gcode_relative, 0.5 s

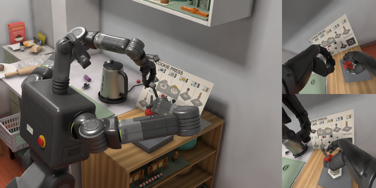R 550 7 204, 0 80 -60, 100 0 0, 35, tips 15 22 124, 24 72 125, 6 72 125, -10 40 67, -21 39 59. L 546 44 322, -1 0 -100, -96 -28 1, 30, tips 15 -23 124, 24 -68 125, 6 -69 125, -10 -43 56, -22 -42 51. Base. Camera -555 -1137 1114, 59 66 -47, 76 -65 4

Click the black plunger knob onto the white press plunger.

T1 G91 G1 X0.0 Y-0.1 Z0.0 A0.0 B0.0 C0.0 S35.6
T2 G91 G1 X2.7 Y-22.6 Z-20.2 A0.0 B-0.1 C-1.1 S15.9
